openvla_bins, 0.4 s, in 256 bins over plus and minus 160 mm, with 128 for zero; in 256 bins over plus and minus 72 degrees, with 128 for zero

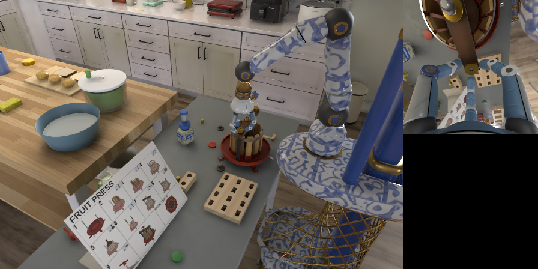R 160 -28 1187, 1 80 60, 30 57 -76, 38, tips 0 -27 147, 23 14 146, -24 14 147. Base. Camera 1703, -1 -79 -61

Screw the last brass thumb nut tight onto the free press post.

128 129 129 128 65 80 45 128 135 128 124 125 128 134 125 129 128 128 128
